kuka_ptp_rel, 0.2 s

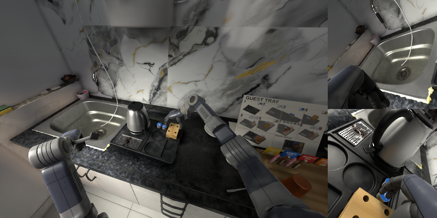R joints 6 71 -49 30 78 -73 -61, 660 -44 924, -1 1 -100, 30 95 0, 76, tips 16 0 124, 24 91 125, 6 91 125, -10 40 60, -22 41 54. L joints 17 19 13 124 -4 -91 -2, 442 395 1006, 21 13 -97, -83 -50 -25, 0, tips 21 -44 80, 17 -48 125, 6 -44 74, -10 -40 66, -22 -39 60. Torso joints 598. Base. Camera 121 3 1473, 80 2 -61, 3 -100 0

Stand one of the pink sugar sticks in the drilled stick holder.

R: PTP_REL {A1 0.06, A2 0.03, A3 0.01, A4 0.02, A5 0.01, A6 -0.05, A7 -0.02}
R: GRIP(74.7)
R: SET_little({little_x -0.1, little_y -0.2, little_z 1.1})
